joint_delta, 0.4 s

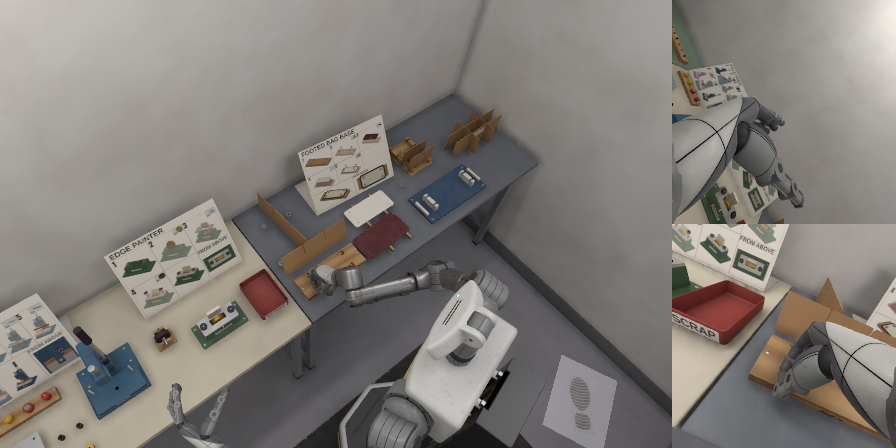R joints 20 29 -48 106 1 -71 79, 599 -119 27, 8 25 -96, 97 -24 2, 0, tips 19 44 122, 20 58 123, 7 47 73, -11 45 65. L joints -20 56 29 134 64 -18 103, 508 452 488, 57 -81 17, -82 -57 2, 104, tips 9 10 133, 25 -112 135, 7 -113 135, -11 -113 131. Torso joints 806. Base. Camera 96 518 1735, 31 -45 -84, -79 -62 4

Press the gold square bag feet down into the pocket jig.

R448520545508530641529500t500503499i500498499m500500500r500500500 L500500500500500500500500
